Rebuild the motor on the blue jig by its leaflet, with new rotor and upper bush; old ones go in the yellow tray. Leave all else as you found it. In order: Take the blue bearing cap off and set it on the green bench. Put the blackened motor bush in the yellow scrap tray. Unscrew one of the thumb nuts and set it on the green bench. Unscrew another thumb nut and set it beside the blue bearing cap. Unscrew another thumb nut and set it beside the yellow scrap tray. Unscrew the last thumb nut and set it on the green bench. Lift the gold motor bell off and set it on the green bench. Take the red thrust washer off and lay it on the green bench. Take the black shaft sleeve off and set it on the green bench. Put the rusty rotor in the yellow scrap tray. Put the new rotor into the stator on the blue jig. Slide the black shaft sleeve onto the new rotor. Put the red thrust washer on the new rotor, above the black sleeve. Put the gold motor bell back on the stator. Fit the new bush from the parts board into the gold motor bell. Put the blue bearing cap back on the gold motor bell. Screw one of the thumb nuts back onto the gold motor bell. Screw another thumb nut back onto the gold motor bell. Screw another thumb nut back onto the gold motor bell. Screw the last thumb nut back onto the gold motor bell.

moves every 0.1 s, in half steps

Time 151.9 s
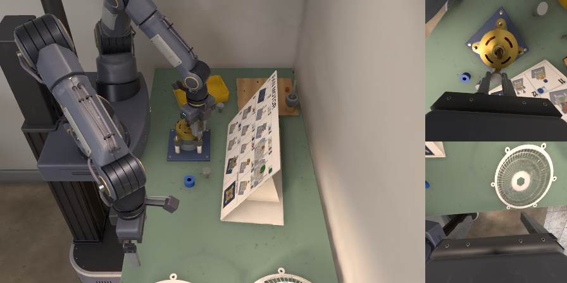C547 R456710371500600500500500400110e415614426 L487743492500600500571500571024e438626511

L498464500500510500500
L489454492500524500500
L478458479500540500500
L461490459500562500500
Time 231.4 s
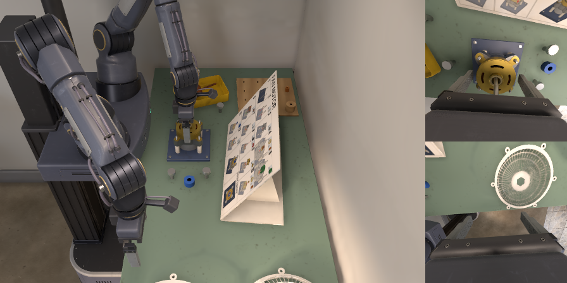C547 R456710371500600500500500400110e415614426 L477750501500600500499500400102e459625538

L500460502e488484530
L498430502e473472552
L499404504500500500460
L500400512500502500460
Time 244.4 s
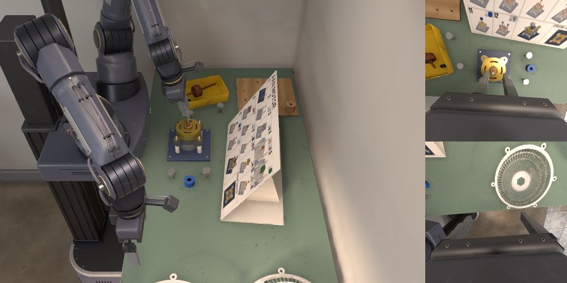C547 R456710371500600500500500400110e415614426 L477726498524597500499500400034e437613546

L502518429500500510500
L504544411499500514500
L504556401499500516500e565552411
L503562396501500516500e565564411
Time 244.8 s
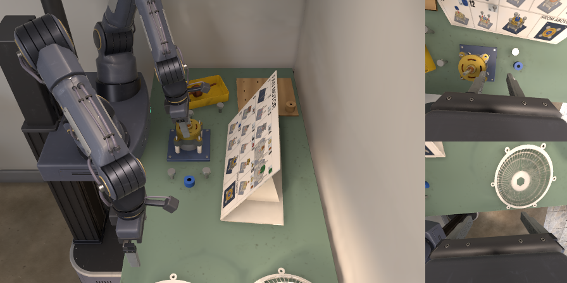C547 R456710371500600500500500400110e415614426 L478734480514599500499500400048e448620531

L503564398499500516500
L501572415499500514500
L501582435498500512500
L499582463498500510500
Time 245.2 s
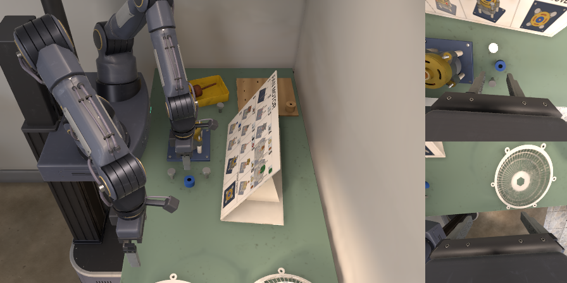C547 R456710371500600500500500400110e415614426 L479750461503600501499501400048e459636514

L499572487
L498552500498500502500
L498530500
L500512502
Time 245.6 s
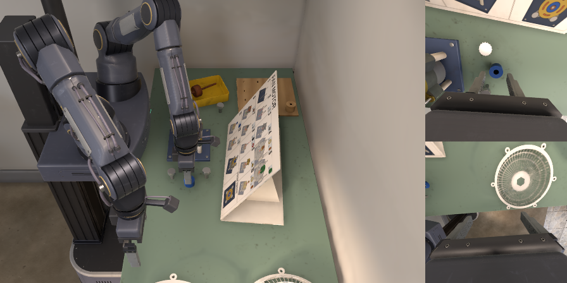C547 R456710371500600500500500400110e415614427 L479762459500600500499500400048e463644508

hold
hold
L498498502
hold
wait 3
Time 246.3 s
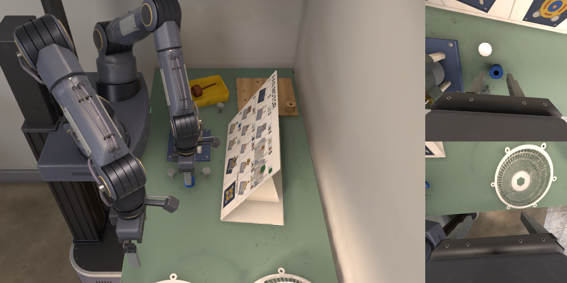C547 R456710371500600500500500400110e415614426 L479762459500600500499500400048e463644508

L498516502
L498532502
L500536500
L500528502
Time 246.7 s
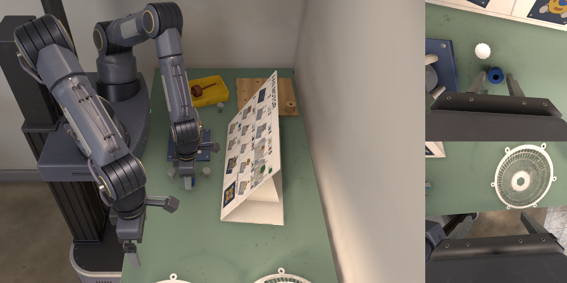C547 R456710371500600500500500400110e415614426 L479768459500600500499500400048e464648506

L498516502500500500500
hold
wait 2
L500498502500500500460
L500498502500500500460
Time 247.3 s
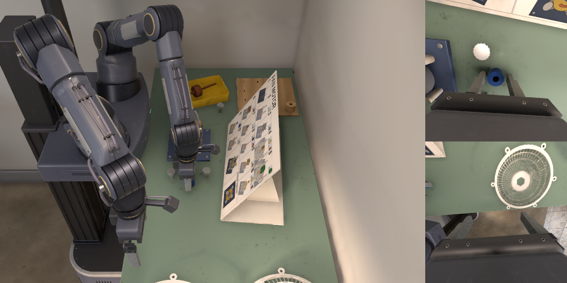C547 R456710371500600500500500400110e415614426 L479770459500600500499500400048e464649505

L498498502500500500460
hold
hold
L499498504500500500465
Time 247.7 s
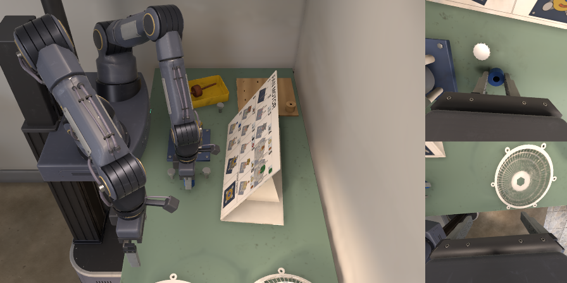C547 R456710371500600500500500400110e415614426 L479770459500600500499500400035e464649505

hold
hold
hold
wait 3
L498484500
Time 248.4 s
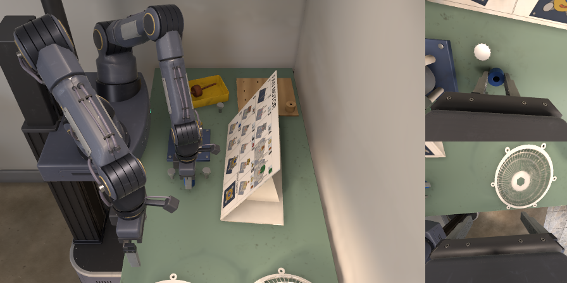C547 R456710371500600500500500400110e415614426 L479770459500600500499500400035e464649505

L498466502
L497438505
L498412512
L497400536
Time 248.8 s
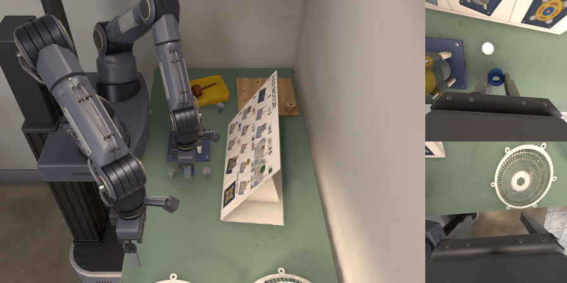C547 R456710371500600500500500400110e415614426 L479754461500600500499500400035e462641511

L495406564
L497418585e487434591
L497428595
L495432601
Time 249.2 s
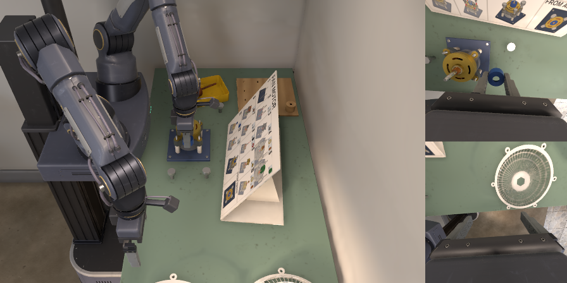C547 R456710371500600500500500400110e415614426 L478737479500600500499500400035e458626530

L494434599
L494440591
L496454577
L498474561
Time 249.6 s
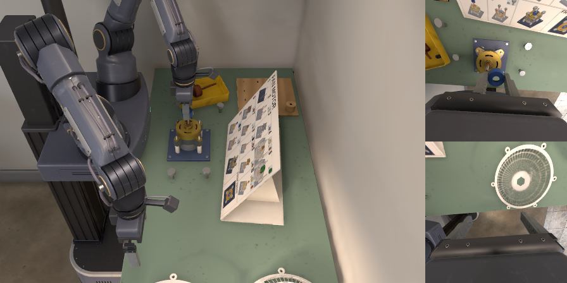C547 R456710371500600500500500400110e415614426 L477726497500600500499500400035e450617549

L497496544
L497512526
L498518510
L499512504
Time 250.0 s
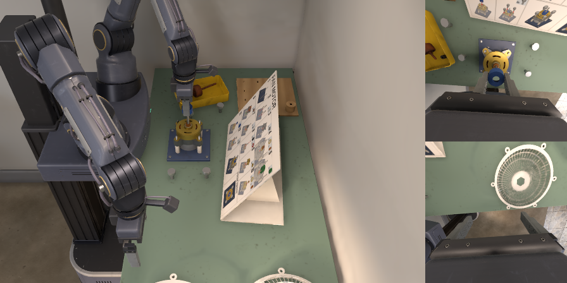C547 R456710371500600500500500400110e415614426 L477728501500600500499500400035e449617552

hold
hold
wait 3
L498510502
L497520504
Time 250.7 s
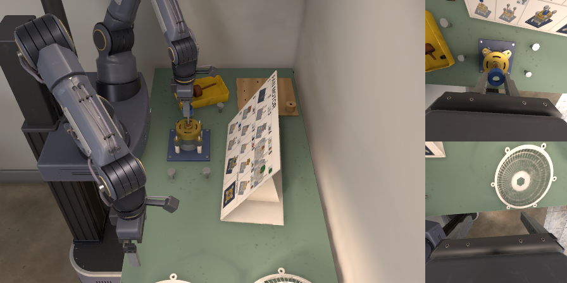C547 R456710371500600500500500400110e415614426 L477729501500600500499500400035e450617551

L497520504
L498516502
L498510502
hold
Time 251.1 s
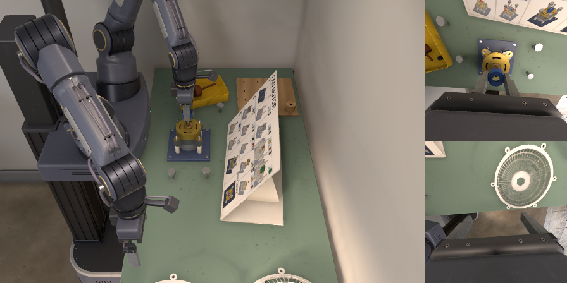C547 R456710371500600500500500400110e415614426 L477733501500600500499500400035e452618549

hold
hold
L498514502
L498534502
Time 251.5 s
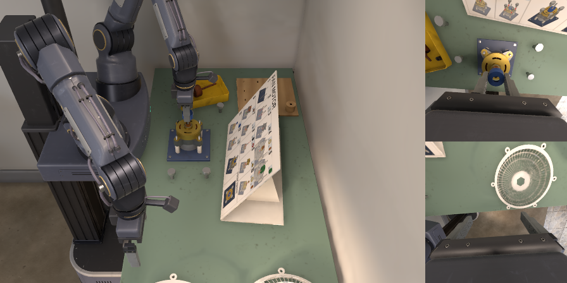C547 R456710371500600500500500400110e415614426 L477735501500600500499500400035e452618549

L497548504
L499550504
L500538502
L498526502
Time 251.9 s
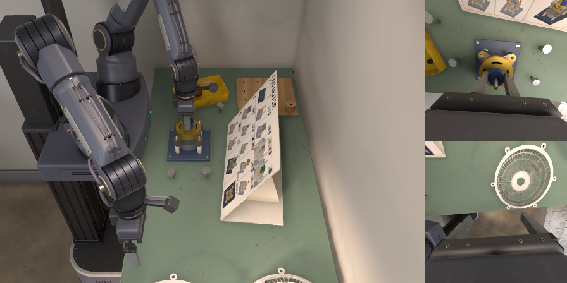C547 R456710371500600500500500400110e415614426 L477744501500600501499501400035e457622543

L498520502
L498518502
hold
hold
hold
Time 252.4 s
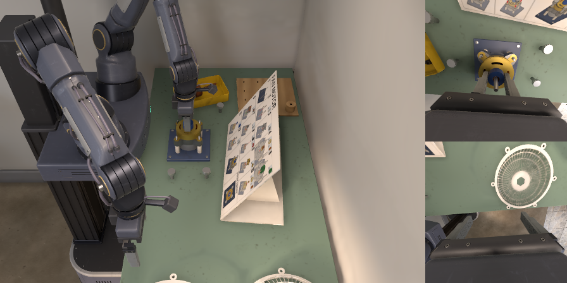C547 R456710371500600500500500400110e415614426 L477746501501600500499500400035e458623541

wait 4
L498508502
L498504502
L498498502
L498494502
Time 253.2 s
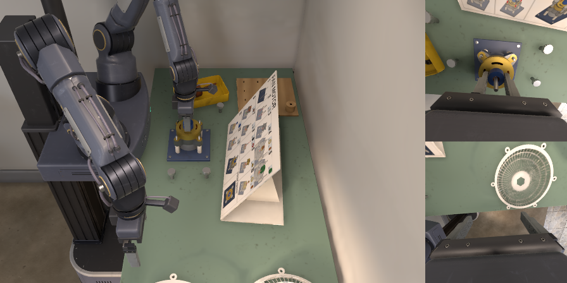C547 R456710371500600500500500400110e415614426 L477746501501600500499500400035e458623541

L500492502
hold
hold
L498498502
hold
